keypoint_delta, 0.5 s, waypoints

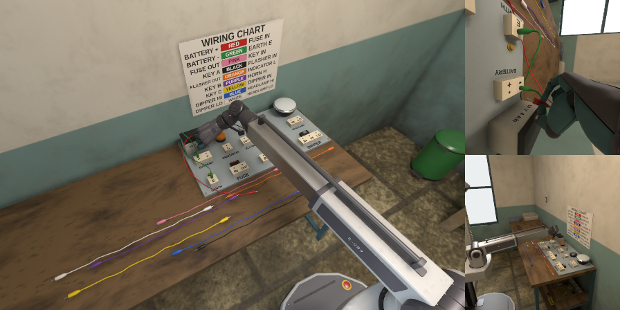R -166 732 707, -60 69 41, -56 0 -83, 0, tips 18 37 105, 22 56 102, 7 33 70, -8 28 64, -17 31 56. Base. Camera 841, -2 76 65, 100 3 0

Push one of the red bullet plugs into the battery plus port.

R502535501496498498496498498t502506496i498497499m500500499r500500499l501500501 B500499500
